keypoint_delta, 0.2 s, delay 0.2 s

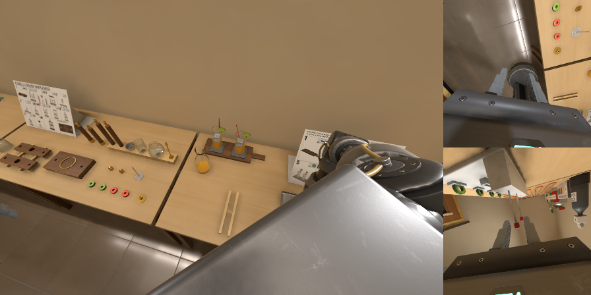R 623 723 168, 88 26 -41, 42 0 91, 28. L -568 452 122, 0 100 0, 70 0 71, 42. Base. Head -30 51. Camera 835, 0 78 63, 100 0 0

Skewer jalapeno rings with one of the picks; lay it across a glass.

R500500500511500525488500475 L500500500 B500500500
